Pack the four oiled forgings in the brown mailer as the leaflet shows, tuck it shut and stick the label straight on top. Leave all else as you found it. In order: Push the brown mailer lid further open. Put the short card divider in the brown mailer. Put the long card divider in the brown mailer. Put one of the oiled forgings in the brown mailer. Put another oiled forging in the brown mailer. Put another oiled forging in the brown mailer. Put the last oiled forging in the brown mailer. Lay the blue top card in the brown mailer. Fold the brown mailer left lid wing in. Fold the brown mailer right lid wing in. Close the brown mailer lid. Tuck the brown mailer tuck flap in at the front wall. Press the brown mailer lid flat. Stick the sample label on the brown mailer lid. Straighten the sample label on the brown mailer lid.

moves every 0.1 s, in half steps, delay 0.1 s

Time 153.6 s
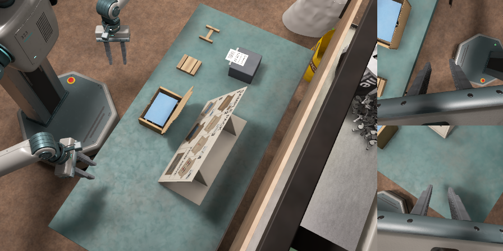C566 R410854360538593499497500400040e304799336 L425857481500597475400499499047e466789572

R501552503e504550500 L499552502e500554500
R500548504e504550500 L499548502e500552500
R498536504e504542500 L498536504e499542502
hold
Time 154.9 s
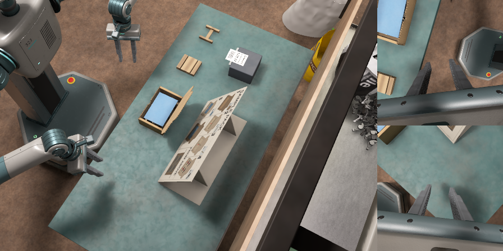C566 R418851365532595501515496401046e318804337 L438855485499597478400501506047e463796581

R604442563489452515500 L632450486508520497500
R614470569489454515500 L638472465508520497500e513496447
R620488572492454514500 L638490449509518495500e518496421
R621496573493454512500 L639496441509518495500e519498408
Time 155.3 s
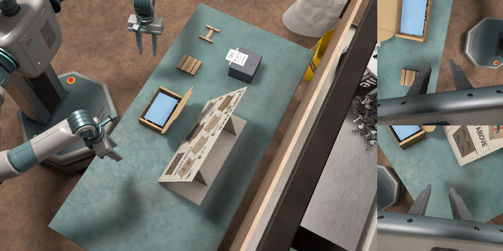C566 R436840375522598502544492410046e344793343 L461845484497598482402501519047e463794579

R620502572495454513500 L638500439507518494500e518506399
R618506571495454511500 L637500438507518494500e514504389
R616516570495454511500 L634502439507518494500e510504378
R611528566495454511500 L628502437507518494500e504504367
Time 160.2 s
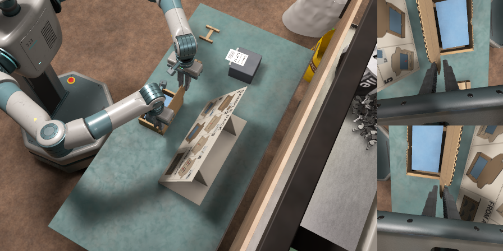C566 R470857407502600504587500451014e390797371 L495857451497600495413500549016e466799534

hold
R497498501500500500497 L497498501500500500497
hold
R497498501500500500497 L497498503501500498497
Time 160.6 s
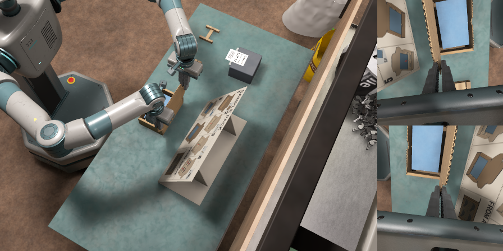C566 R470857407502600505587500451004e390797371 L495857451497600495413500549008e466799534

hold
hold
L499498502500500500500
L499498502500500500497
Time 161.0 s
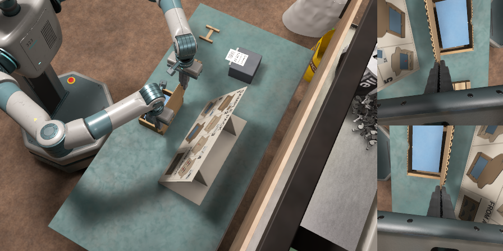C566 R470857407502600505587501451002e390797371 L494857451497600495413500549003e466799534

R497498501498500499506
hold
L499498502500500500506
R499498502500500500500
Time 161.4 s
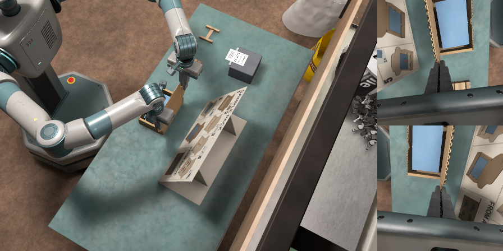C566 R470857407502600505587500451002e390797371 L494857451497600496413500549002e466799534

hold
hold
R497498501
hold
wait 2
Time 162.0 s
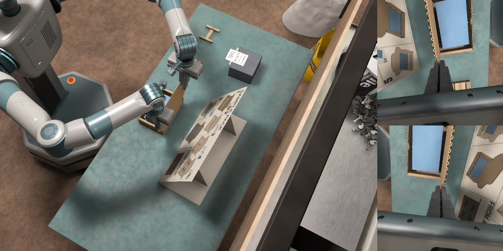C566 R470857407502600505587501451002e390797371 L495857451497600496413499549002e466799534

hold
R499498502
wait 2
R494498504499514497500 L495498502499486497500
R491498507498530495500 L490498504497470497500
R488498508498540495500 L487498505496460494500
R487498510499542493500 L485498505496458494500
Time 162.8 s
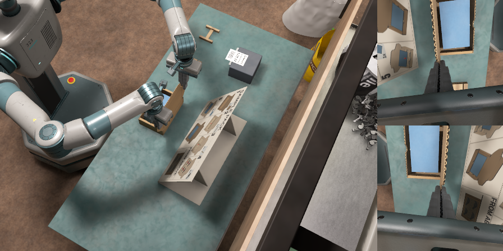C566 R469857407504600503581499442002e390797370 L494857452499600495408501539002e466799535

R489498511499544493500 L485498505495458496500
R489500511499544493500 L485500505493458495500
R488500512499544491500 L482500506493456495500
R488500512498542490500 L483500504492456494500
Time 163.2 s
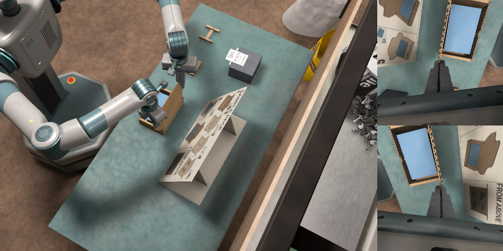C566 R467857409509600500563495423002e387795368 L492857453505600492401506513002e467798540

R488500512498542488500 L481500503492456494500
R488500512500542489500 L481500503492458494500
R488500512500544489500 L481502503490458494500
R488502512500544489500 L482502501490458494500
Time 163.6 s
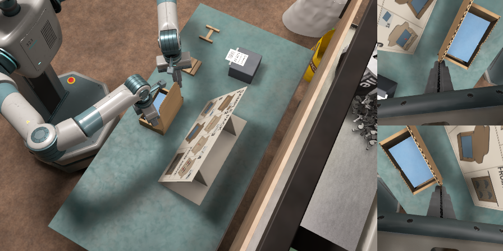C566 R466857411516599496540490409002e385794366 L489857453512599489401510486002e467797544

R490502513501542487500e494490498 L482502501489458495500
R490502513501542487500 L482502501487458495500
R490502513502542486500 L482502501487458495500
R490502513502542486500 L483504499485458494500
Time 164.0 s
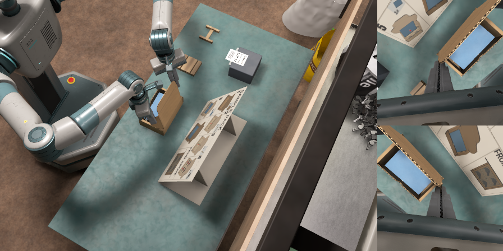C566 R464858413522597492514488402002e383792365 L487858453519597486409512460002e467796547

R492502514502542486500 L483504499484458496500e500498511
R492502514504542484500 L483504499484458496500
R492504514504542484500 L483504499484460496500
R492504514505542483500 L484506498483460495500
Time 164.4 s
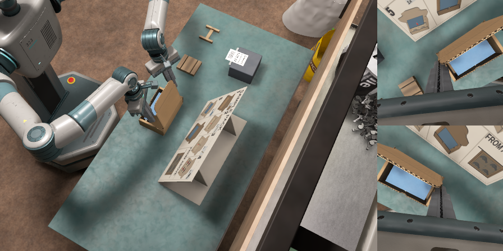C566 R463859415529595487487490401002e383791365 L484859453527595483423511437002e467795550

R495504513505542483500 L486506498480460496500
R495504513505540483500 L486506498480460496500
R495504513506540481500 L486506498480460496500
R495504513506538481500 L486506498480462496500
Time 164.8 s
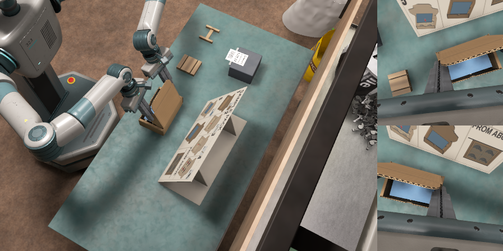C566 R462860417536591481462496408002e383792366 L482860453535591480441505419002e467796551

R494506510503526482500 L487506499483474493500
R492506508497514486500e505500504 L490506502488486493500
R491506505495504487500 L490508504491496490500
R491506505492502488500 L491508505492500488500
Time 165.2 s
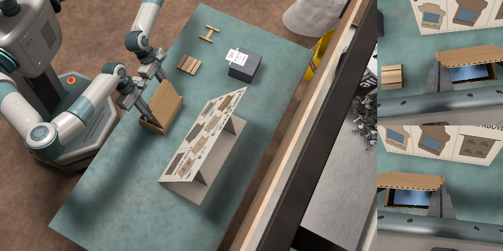C566 R461861419543587476449502414002e384793366 L480861452543587477454499411002e467798551

R491506505493500486500 L491508505493500486500
R491506505493500486500 L491508505492500488500
R492508503492500488500 L491508505492500488500e501508507
R492508503492500488500 L491510505492500488500
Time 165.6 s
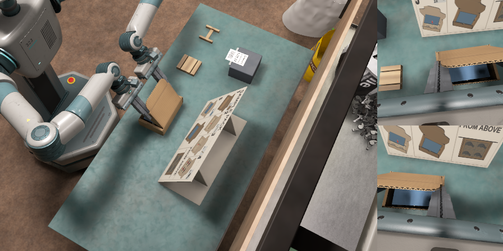C566 R460863420551582472449502414002e384793366 L479862453551582472454498411002e468800553

R492508503492500488500 L491510505493500486500
R492508503492500488500 L491510505493500486500
R492508503492502488500 L491510505492500488500
R494508504492502488500 L491510505492502488500
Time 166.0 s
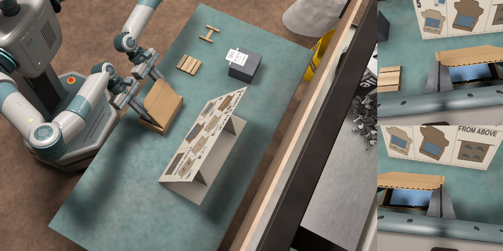C566 R459864420558575468449502414002e386795367 L478864454558575468454498411002e468801554

R494508504492500488500 L491510505492502488500
R494508504494500489500 L493510506494500489500
R494508504494500489500e510510506 L492510503494500489500
R494508504494502489500 L492510503494500489500
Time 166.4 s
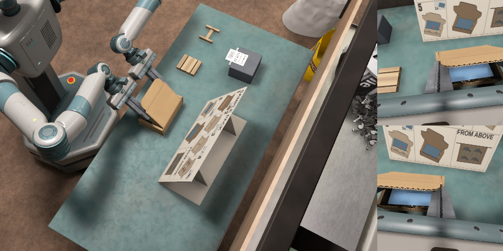C566 R458866421564568464449502414002e388797368 L477866454564568465454498411002e468805554

R494508504494500489500 L494510504494500489500
R495508502494500489500 L494510504494502489500
R495508502494500489500 L494510504493502491500
R495508502493500491500 L494510504493500491500
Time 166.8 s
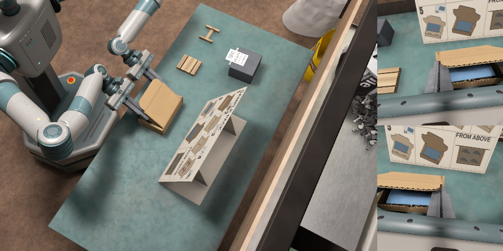C566 R458867421569561462450503414002e390800369 L476867455569561462453498412002e469809553

R497506503495502491500 L494510504495500491500e502516496
R497506503495502491500 L494508504495500491500
R497506503497500492500 L495508502496500494500
R497504501496500494500 L495508502498500495500
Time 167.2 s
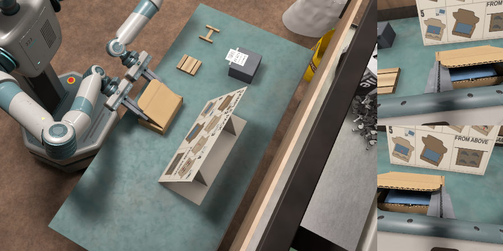C566 R457869421573555459449503414002e392802371 L476868455573555460453497412002e469812553

R497502501 L495506502499502497500
hold
hold
hold
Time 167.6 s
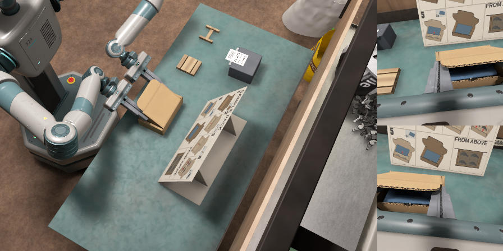C566 R457869421574553458450503414002e393804372 L476869455575552459453497412002e469814552

L497502501501500503514
hold
hold
hold
L497496503
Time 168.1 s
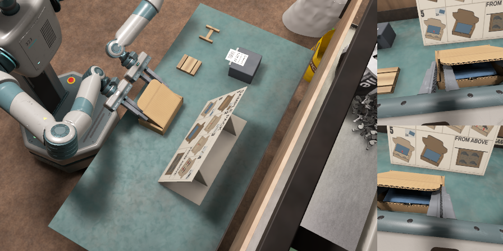C566 R457869422574554459450503414002e393804372 L475870455574553459453497412016e469814552

L485490509
L473480517
L461468527
L457462534500502500500e498474514
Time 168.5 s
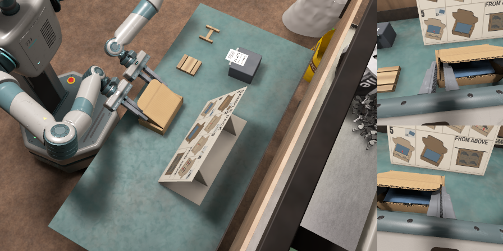C566 R457869422574554459450503414002e393804372 L474868456574553459453497412016e469813553

L477464549502514512500e492446581
L502466562503528523500e479436665
L529458564504536532500e459432702
L551442549507538535500e447430684
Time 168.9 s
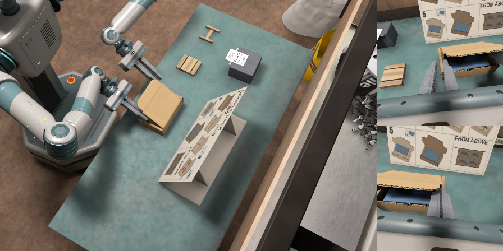C566 R457869421574554459450503414002e393803372 L470862464568558454447495415016e468805565

L565430521507538535500e449432626
L569434479507538535500e469442559
L568446446504540536500e494470498
L561466411502542536500e519496439
